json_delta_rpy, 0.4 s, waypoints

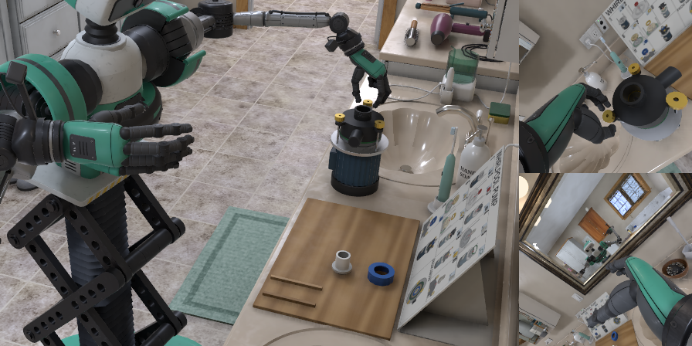R 426 -334 585, 31 95 -4, 95 -31 6, 96, tips 15 -12 123, 21 106 124, 4 106 125, -13 107 122, -28 104 102. L 388 638 227, 1 1 -100, -100 -7 -1, 35, tips 15 -22 124, 23 -72 125, 6 -72 125, -10 -41 66, -21 -39 60. Base. Camera 1015 -1106 1077, -41 75 -51, 87 50 4

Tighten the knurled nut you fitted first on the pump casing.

{"right": {"position": {"x": -0.1, "y": 0.0, "z": 0.0}}, "left": {"position": {"x": -0.2, "y": 0.0, "z": 0.1}, "grip": 0.25, "thumb": {"thumb_x": 0.1, "thumb_y": -5.6, "thumb_z": 0.0}, "index": {"index_x": 0.0, "index_y": 7.5, "index_z": 0.0}, "middle": {"middle_x": 0.0, "middle_y": 5.8, "middle_z": 0.0}, "ring": {"ring_x": 0.0, "ring_y": 0.0, "ring_z": -0.6}, "little": {"little_x": 0.4, "little_y": -0.1, "little_z": -0.3}}, "base": {"forward": -0.1, "left": 0.0, "turn_left": 0.0}}
